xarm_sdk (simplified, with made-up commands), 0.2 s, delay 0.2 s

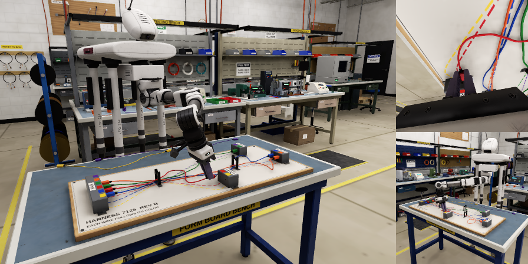R 885 -194 58, 10 33 -94, -97 26 -1, 11. Base. Camera 1488 -805 437, -71 66 -25, 68 73 -1
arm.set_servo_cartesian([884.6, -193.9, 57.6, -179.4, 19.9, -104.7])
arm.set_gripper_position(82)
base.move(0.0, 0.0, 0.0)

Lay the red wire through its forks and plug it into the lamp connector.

arm.set_servo_cartesian([895.5, -182.3, 55.9, -179.4, 20.0, -104.7])
arm.set_gripper_position(0)
